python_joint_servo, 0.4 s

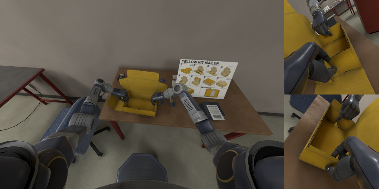R joints 39 38 -59 78 66 -76 -56, 494 -99 47, -1 6 -100, 27 96 6, 4, tips 14 31 122, 18 48 120, 6 51 68, -10 44 55, -22 42 50. L joints 19 49 -27 33 78 -96 -99, 528 125 39, -14 -37 -92, 5 92 -38, 0, tips 16 -42 122, 17 -53 124, 7 -45 63, -10 -43 56, -22 -41 51. Torso joints 610. Base. Head 0 52. Camera 103 2 665, 62 0 -78, 0 -100 0
right.servo_j([0.672, 0.658, -1.030, 1.357, 1.150, -1.326, -0.984])
right.gripper.move(0.004)
right.move_thumb(0.014, 0.031, 0.122)
right.move_index(0.018, 0.048, 0.120)
right.move_middle(0.006, 0.051, 0.068)
right.move_ring(-0.010, 0.044, 0.055)
right.move_little(-0.022, 0.042, 0.050)
left.servo_j([0.327, 0.857, -0.467, 0.572, 1.358, -1.682, -1.721])
left.gripper.move(0.000)
left.move_thumb(0.016, -0.042, 0.122)
left.move_index(0.017, -0.053, 0.124)
left.move_middle(0.007, -0.045, 0.063)
left.move_ring(-0.010, -0.043, 0.056)
left.move_little(-0.022, -0.041, 0.051)
torso.move(0.610)
base.move(0.000, 0.000, 0.000)
head.move(-0.001, 0.899)

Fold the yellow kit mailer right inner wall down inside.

right.servo_j([0.548, 0.752, -0.968, 1.094, 1.305, -1.416, -0.978])
right.gripper.move(0.000)
right.move_thumb(0.019, 0.062, 0.109)
right.move_index(0.021, 0.030, 0.110)
right.move_middle(0.006, 0.048, 0.068)
right.move_ring(-0.010, 0.044, 0.056)
right.move_little(-0.021, 0.042, 0.050)
left.servo_j([0.315, 0.868, -0.467, 0.534, 1.359, -1.674, -1.736])
left.move_thumb(0.020, -0.070, 0.106)
left.move_index(0.024, -0.022, 0.105)
left.move_ring(-0.011, -0.043, 0.056)
left.move_little(-0.021, -0.041, 0.052)
torso.move(0.609)
